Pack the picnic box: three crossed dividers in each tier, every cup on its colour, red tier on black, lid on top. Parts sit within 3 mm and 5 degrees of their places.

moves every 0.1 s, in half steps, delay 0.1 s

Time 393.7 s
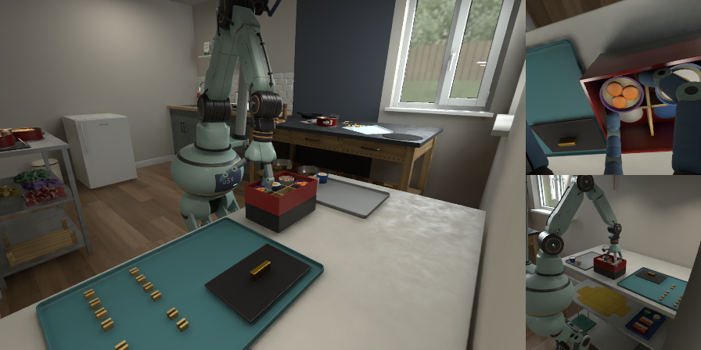C519 R498577438491600499599509507113t500389626i535520646m464521647e478446485

R503460504500498500500
R517454524500488500500
R539458548501476498500
R558470568501464498500
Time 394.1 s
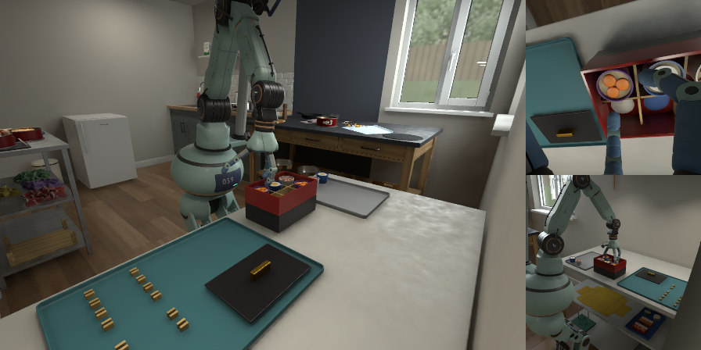C519 R500569441491600498599509514113t500389626i535520646m464521647e476443490

R569486582500456500500
R574498587503450499500
R574504587503444499500
R570508585503444499500
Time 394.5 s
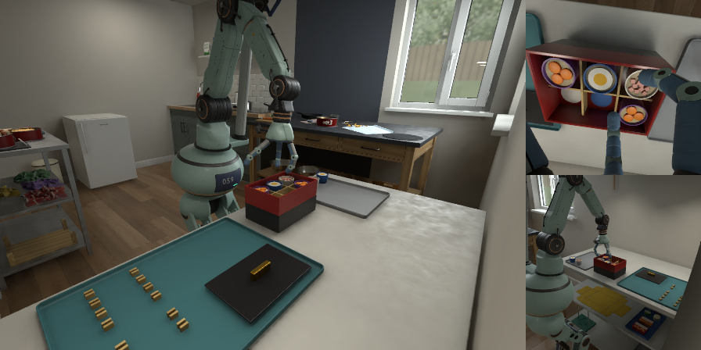C519 R515566459492600496588509546113t500389626i535520646m464521647e477439500

R571512583504444497500
R568514580504444497500
R566518580503444499500
R567522581503444499500
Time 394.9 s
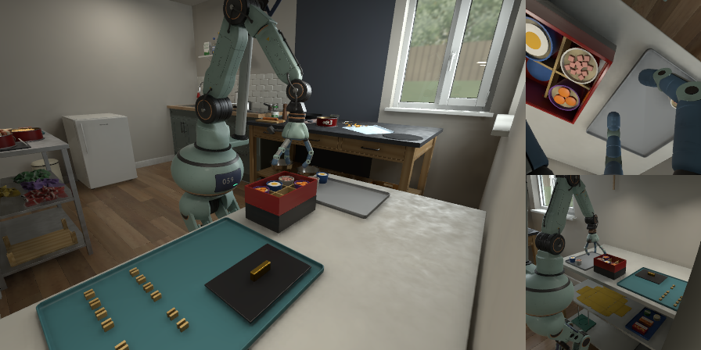C519 R530569477495600494560508580113t500389626i535520646m464521647e482439505

R570526580503444499500
R569532582503448499500
R567538581503450499500
R559544571504458497500
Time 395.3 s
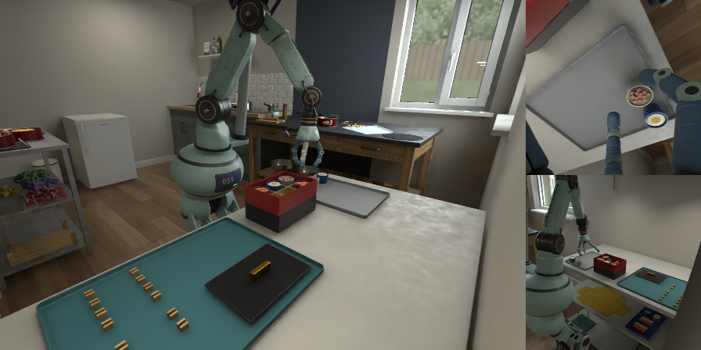C519 R545575496497600494523507597113t500389626i535520646m464521647e492443509

R546548556504468497500
R530546534503478499500
R516540517502486501500
R505522504
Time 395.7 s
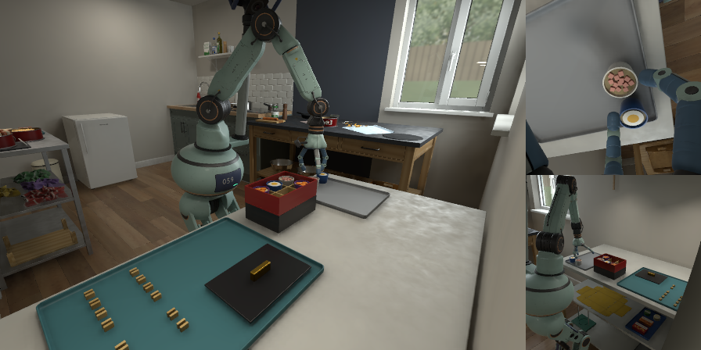C519 R553585506498600495501505600113t500389626i535520646m464521647e504450512

hold
R498500499
hold
R500502500
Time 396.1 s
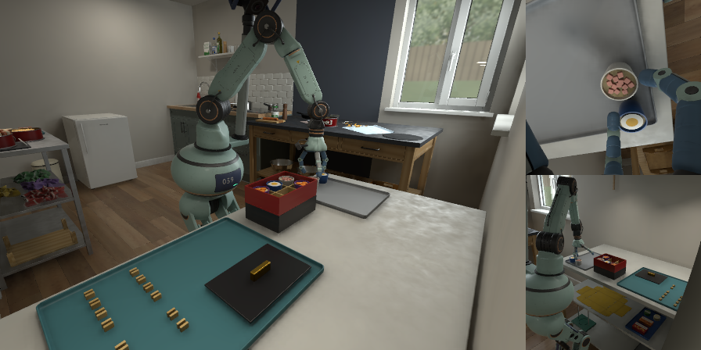C519 R553587507499600495499505600113t500389626i535520646m464521647e506452512

R502514496499500497500
R501526494
R500530496
R501528498
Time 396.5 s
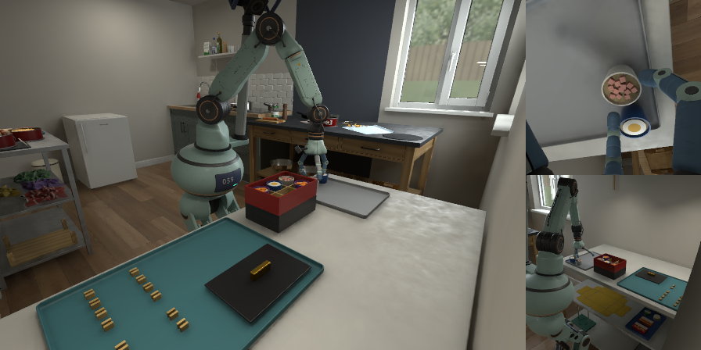C519 R554590506500600495499505600113t500389626i535520646m464521647e508453511

R500516500
hold
R500500500
hold
Ri495497500m505496500
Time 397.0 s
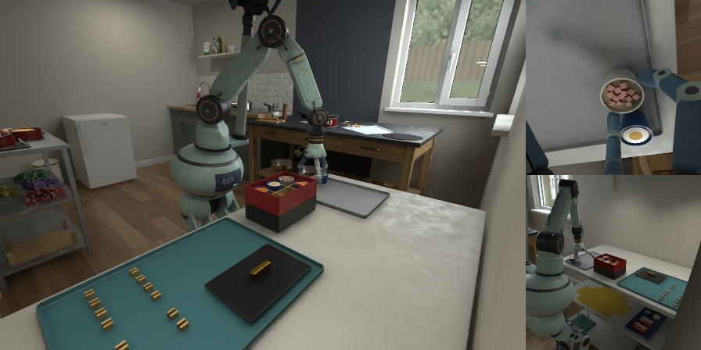C519 R554593506500600495499505600113t500389626i535520646m464521647e510455511

hold
Ri495497500m505497500
Ri495497500m506497500
Ri494498500m507498500
Ri493499500m507498499
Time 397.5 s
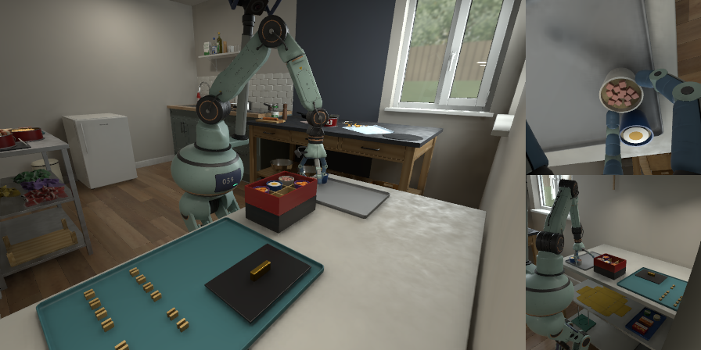C519 R554593506500600495499505600107t500389626i532517647m468518647e510456511

Ri492500500m509499499
Ri490500499m510499498
Ri489501498m511500498
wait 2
R500480500
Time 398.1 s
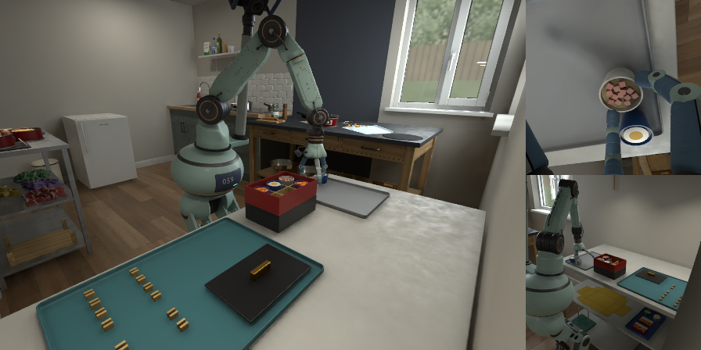C519 R554593506500600495499505600106t500389626i531518648m469518647e510455511

R498458499
R495436493
R491424482
R480422459
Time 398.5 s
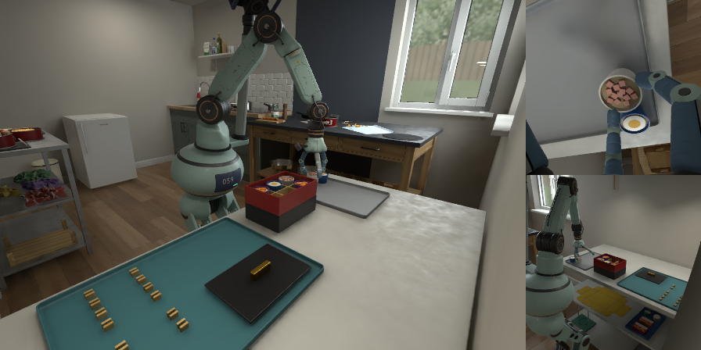C519 R553585505500600495499505600106t500389626i531519648m469518647e505451512

R468428438499498502500
R461438424
R458450417497498501500
R454460411
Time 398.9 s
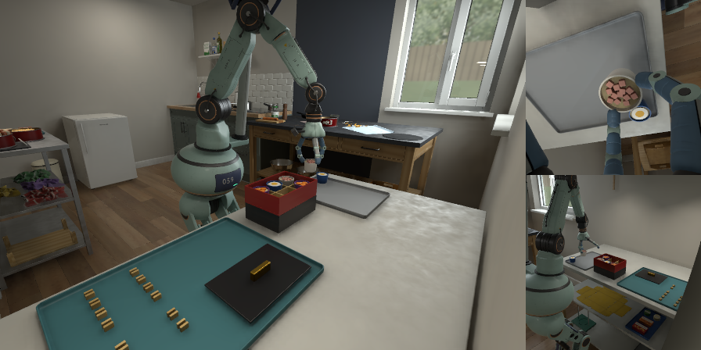C519 R547569493500600495499505600106t500389626i531519648m469518647e491442510

R452466410497498501500
R453470409497496501500
R453474409
R451480408497498501500
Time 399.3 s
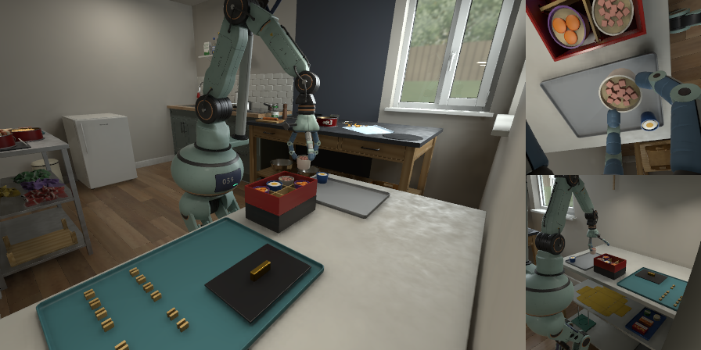C519 R537561473500600494496506600106t500389626i531519648m469518647e481439506

R450484405497498501500
R450488405497498501500
R452490406497498501500
R452496406497498501500
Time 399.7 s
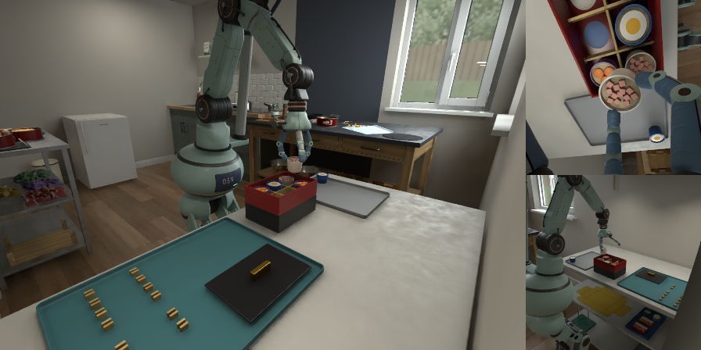C519 R527558452501600493495507600106t500389626i531519648m469518647e478439501

R452502406497498501500
R455508414497498501500
R462516426497498501500
R473524449
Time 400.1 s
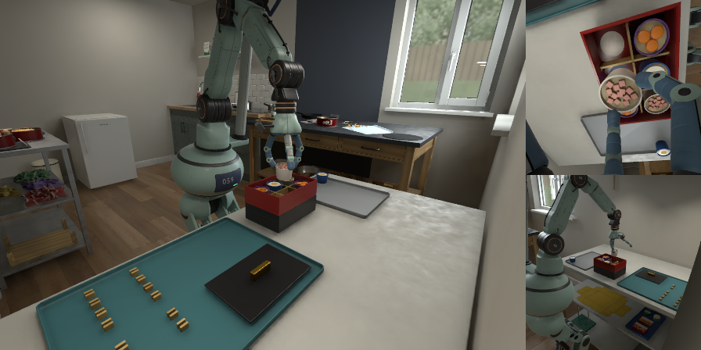C519 R517558432501600493493507599106t500389626i531519648m469518647e477442493

R485526471497500501500
R493516488
hold
hold
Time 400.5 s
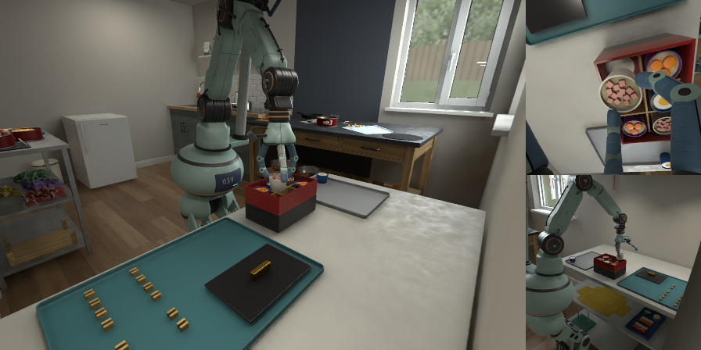C519 R513562424500600491493509599106t500389626i531519648m469518647e478445487

hold
R502510501494500499500
R503518504490500497500
R503524504490498497500
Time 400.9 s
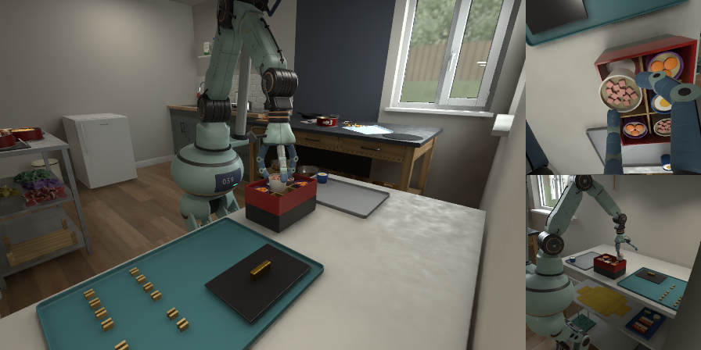C519 R513563424500599489493511599106t500389626i531519648m469518647e478445487

R501530503
R499534502498500499500
R500534500
R500530500
